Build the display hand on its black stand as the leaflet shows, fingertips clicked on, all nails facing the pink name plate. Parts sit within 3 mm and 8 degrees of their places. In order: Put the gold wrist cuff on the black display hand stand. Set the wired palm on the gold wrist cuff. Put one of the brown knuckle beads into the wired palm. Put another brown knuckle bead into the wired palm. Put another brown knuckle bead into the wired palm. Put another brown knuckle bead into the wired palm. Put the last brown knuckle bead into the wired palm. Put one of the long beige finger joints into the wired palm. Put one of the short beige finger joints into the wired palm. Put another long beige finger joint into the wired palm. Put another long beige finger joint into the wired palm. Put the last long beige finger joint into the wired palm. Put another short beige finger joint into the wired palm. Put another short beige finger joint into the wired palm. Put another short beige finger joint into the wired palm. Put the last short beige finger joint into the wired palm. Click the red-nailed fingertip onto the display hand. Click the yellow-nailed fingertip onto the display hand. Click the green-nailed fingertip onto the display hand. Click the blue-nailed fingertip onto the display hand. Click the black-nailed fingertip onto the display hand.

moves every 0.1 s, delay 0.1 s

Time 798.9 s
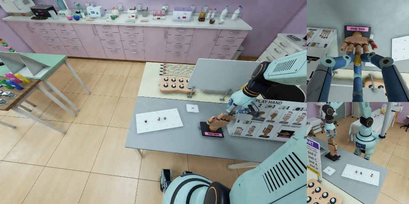C553 R607618327503600497416504554012t500485646i513507645m490506645e567510266

R500503500
R500503500
R500503500
hold
R500502500
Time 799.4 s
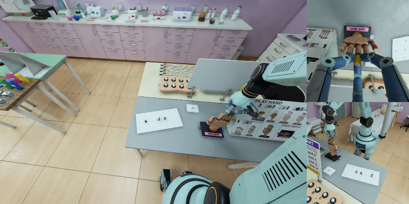C553 R607620327503600497416504554012t500485646i513506645m489506645e568510267

R500500500t501517490i486486489m510490493
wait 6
Rm510489493
Rt501518490
hold
R501501500t501518490
R501503500
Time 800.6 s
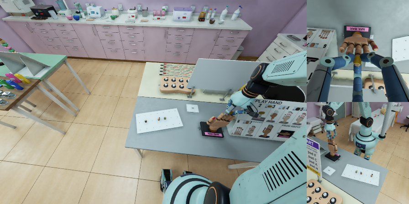C553 R607620327503600497416504554012t500485646i513506645m489505645e568510267

R500504500500499500500
R500506500
R500507500
R500508500
R500508500
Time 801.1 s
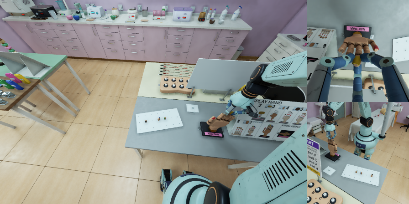C553 R608621327503600497416504553011t500485646i512506644m489505645e568510267

R500509499t501518490i487487491m509489494
R500508500
R500507500
hold
hold
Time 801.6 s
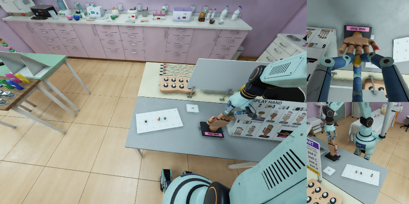C553 R608622327503600497416504553011t500485645i513506645m489505645e568511268

hold
R500506499500500501500
hold
hold
hold
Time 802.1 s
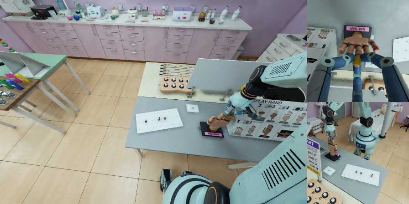C553 R608622327503600498416504553011t500485645i513506645m489505645e568511268

R500505500
R500504500
R500503500t501518490i486486490m509491494
R500502500
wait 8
R500501500
hold
R500501500
hold
hold
hold
hold
Rt501518490i486485490
hold
hold
R500501500500498500500
R500501500500496500500
R500501500500495500500
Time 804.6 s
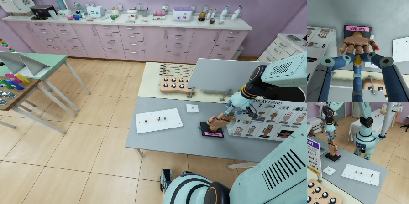C553 R608622327503600498415504553012t500485645i513506645m489505645e568510268

R500501500499495501500
Rt501518490i486484490m508492495
R500501500500498500500
hold
R500501500500500500500
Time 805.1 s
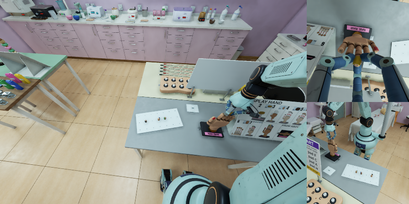C553 R608622327503600497412504547012t500485645i513506645m489505645e568511268

R500501500
Rt501514493i488490492m506494496
Rt500505498i496496498m502498499
Rt500499500i501500500m499500500
Rt500497500i503501500m497501500
Rt500496500i503501500m497502500
Rm497501500
Rt500498500
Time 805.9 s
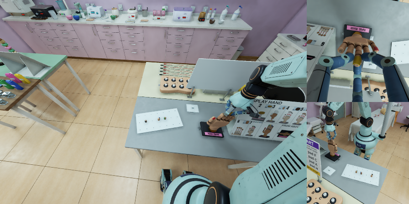C553 R608622327503600497412504547016t500483646i515508646m487506646e568511268

hold
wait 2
R500494500
R500487500
R499477500i501501500m498502500
R496470501500502500500m497503500
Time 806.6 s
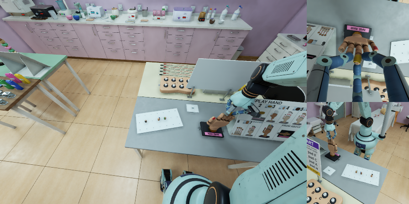C553 R607619327503600497412504547020t500481645i517508646m485507646e568510267

R487473503500505500500t500499501i502502501m497503501
R477483506500509500500t500498501
R467500509500513500500
R460517510501517500500
R458527511501520500500
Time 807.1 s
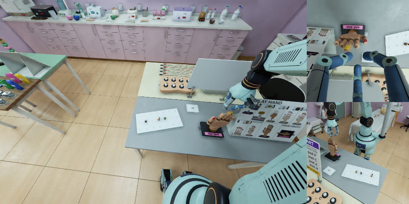C553 R600608329503600497417504556025t500479646i518510647m482510646e563507262

R458531511501523500500
R458533510501525501500
R459533510501526501500
R459535510502528500500
R460535510502528500500
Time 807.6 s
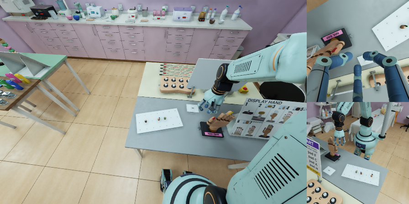C553 R575626335502600497451503587026t500479646i518510647m482510647e559510270

R460535510501529501500
R459535510501529501500
R459535511502528501500
R459535510502527501500
R460534510501526501500
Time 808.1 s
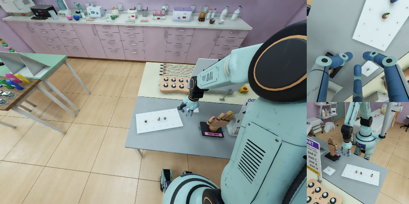C553 R553645340501600498503502600026t500479646i518510647m482510647e553518284

R460534510501524501500
R460534511501521500500
R462533510501519500500
R468528508501514501500
R475522506501510501500
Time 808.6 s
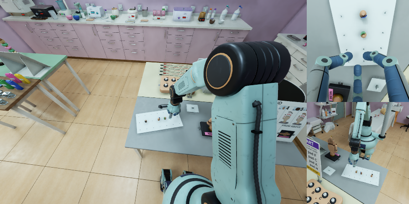C553 R533661345501600499541501591026t500479646i518510647m482510647e542530297

R483515505501506501500
R490509503
R496504501
hold
R500500500
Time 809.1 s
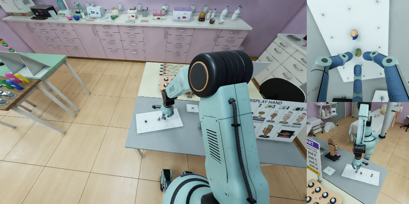C553 R522671348500600500552500585026t500479646i518510647m482510647e537536302

hold
R500501500
R501505501
R501510501500499500500
R501516501
R500519500
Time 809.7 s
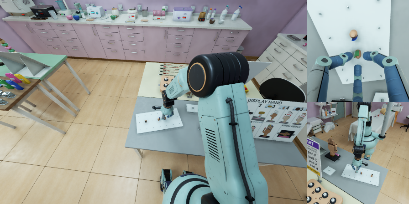C553 R523673348500600500552500585026t500479646i518510647m482510647e537538303

R500517500
R500511500
hold
R500501500
Rt500505500i495498500m505498500
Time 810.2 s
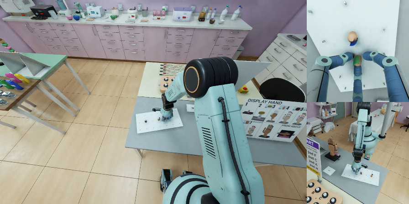C553 R523680348500600500552500586026t500479646i518510647m482510647e536543307

hold
Ri495498500m505498500
R500500500t500505500i496497500m504498500
Rt500504498i494496497m506497497
Rt500510495i487492492m513492492
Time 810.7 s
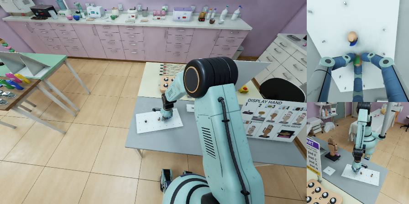C553 R523680348500600500552500586015t500484647i513508647m487508647e536543307

Rt500514492i482490488m518489488
Rt500512494i484491490m516490490
Rt500513493i483491489m517490489
Rt500514493i482490489m518489489
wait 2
R500495500
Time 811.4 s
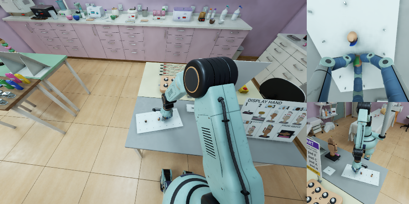C553 R523680348500600500552500586012t500486645i512507646m488507646e536543307

R501489500
R506481498500498500500
R514474496500496500500
R525470493500493500500
R535470490500490500500
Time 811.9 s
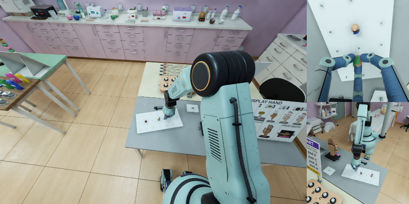C553 R527670347500600500548500588012t500486645i512507646m488507646e539537302

R540469489500488500500
R540469489500486500500
R539470489499485499500
R540470489499484499500
R540469490500483500500
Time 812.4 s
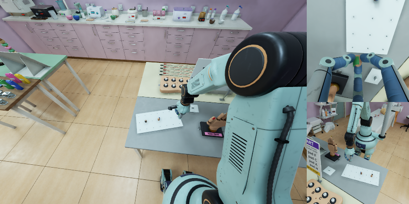C553 R546655342499600501528500596012t500486645i512507646m488507646e550523290

R540470489500483500500
R539470489499483499500
R539470490499483499500
R540470490499484499500
R541469489500484499500
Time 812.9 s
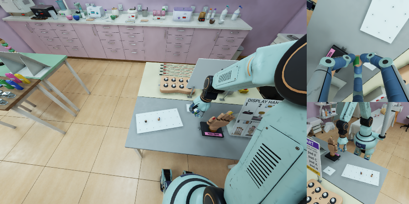C553 R568639336499600501496499600012t500486645i512507646m488507646e559514276

R540469489500484500500
R539470490499485500500
R539471491499487499500
R537472491500489499500
R531477492500492499500
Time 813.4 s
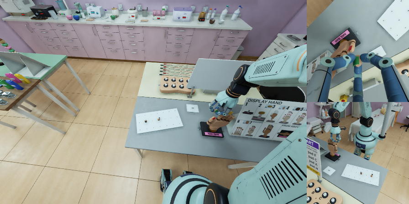C553 R592620330499600501466499594012t500486645i512507646m488507646e563509265

R524482494499495499500m517488489
R517488496499497499500
R510493498
R504497499
hold
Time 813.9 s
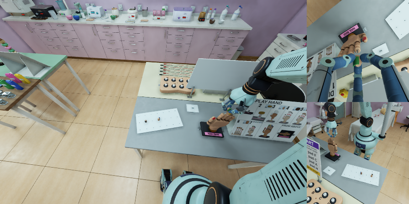C553 R602613327500600500459500591012t500486646i512507646m488507646e564507262

R500500500
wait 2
R500502500
R500504500
R500505500500501500500
R500505500500502500500
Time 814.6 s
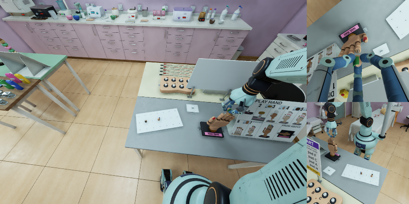C553 R602614327500600500459500591012t500486646i512507646m488507646e564508262

R499506500501502500500
R499506500
R500505500500501500500
R501505500500502501500
R500506500
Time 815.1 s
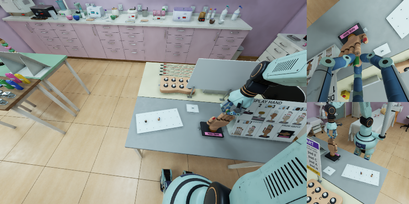C553 R602617327500600501462499593012t500486646i512507646m488507646e565508263

R500506500
R500505500
R500504500
R500504500
R500504500i483491490
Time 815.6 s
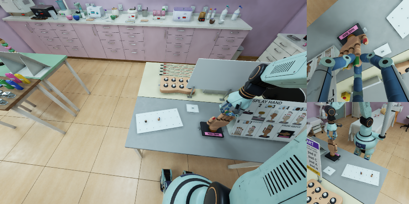C553 R602619327499600501463499593012t500486646i512507646m488507646e566509264

R500504500
R500503500
hold
R500500500
hold
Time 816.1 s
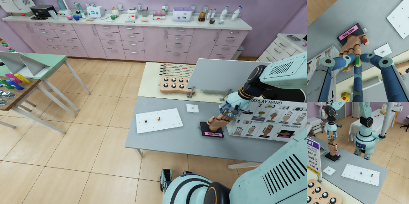C553 R602621327499600501463499593012t500486646i512507646m488507646e566509265

hold
R500500500
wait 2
R500501500
R500503500500500499500
R500505500
R500506500
R500508500500501500500
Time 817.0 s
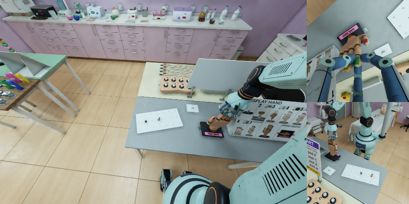C553 R602621327500600501463499593012t500486645i512507646m488507646e566509265

R500509500
R500509500500500500500
R501508500
hold
Ri482489488m518489488
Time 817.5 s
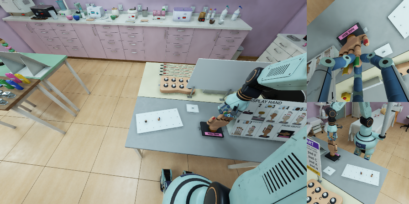C553 R602623327500600502463498593011t500486645i512507646m488507645e567509266

R500508500
hold
hold
R501500500
hold
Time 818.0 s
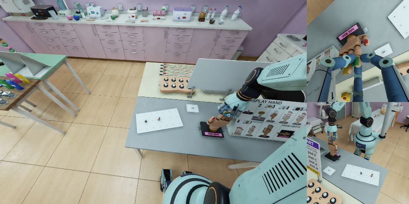C553 R602623327500600502464499593011t500486645i512507645m489507645e567509266

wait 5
R500500500
hold
hold
hold
Rt500509496i489494494m511493494
Rt500501499i498499499m502499499
Rt500498500i501501500m499501500
Rt500496500i503502500m497502500
Ri503502500m497502500
